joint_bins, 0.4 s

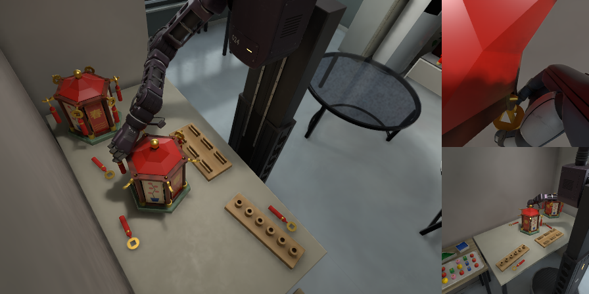R joints 31 27 -61 97 0 -56 5, 531 -61 204, 48 -38 -79, 63 77 1, 22, tips 13 15 104, 12 62 105, 5 37 58, -8 34 52, -18 33 47. Torso joints 881. Base. Camera 632 480 910, -45 -43 -78, -79 60 12

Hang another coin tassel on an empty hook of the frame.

128 128 128 127 128 129 128 80 128 122 129 127 134 129 128 128 128 128 128 128 128 128 128 128 128 128 128
